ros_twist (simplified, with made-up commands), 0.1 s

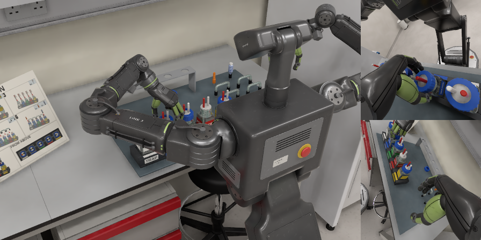R 310 -299 283, 0 0 -100, 70 72 1, 60, tips 14 9 124, 23 84 126, 7 85 125, -10 41 66, -21 39 60. L 399 142 145, -1 0 -100, 73 68 -1, 61, tips 15 -8 125, 24 -84 125, 6 -84 125, -10 -40 62, -22 -40 56. Base. Camera -669 663 1038, 70 -38 -60, -49 -87 -2

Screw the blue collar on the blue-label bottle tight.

right_twist: {linear: {x: 0.000, y: 0.000, z: 0.000}, angular: {x: 0.00, y: 0.00, z: 0.00}}
right_gripper: {position: 0.060}
right_thumb: {thumb_x: 0.000, thumb_y: 0.000, thumb_z: 0.000}
right_index: {index_x: 0.000, index_y: 0.000, index_z: 0.000}
right_middle: {middle_x: 0.000, middle_y: 0.000, middle_z: 0.000}
right_ring: {ring_x: 0.000, ring_y: 0.000, ring_z: 0.000}
right_little: {little_x: 0.000, little_y: 0.000, little_z: 0.000}
left_twist: {linear: {x: 0.001, y: 0.010, z: 0.015}, angular: {x: 0.10, y: 0.02, z: 2.02}}
left_gripper: {position: 0.061}
left_thumb: {thumb_x: 0.000, thumb_y: 0.000, thumb_z: 0.000}
left_index: {index_x: 0.000, index_y: 0.000, index_z: 0.000}
left_middle: {middle_x: 0.000, middle_y: 0.000, middle_z: 0.000}
left_ring: {ring_x: 0.000, ring_y: 0.000, ring_z: 0.000}
left_little: {little_x: 0.009, little_y: 0.002, little_z: -0.006}
cmd_vel: {linear: {x: 0.000, y: 0.000}, angular: {z: 0.00}}
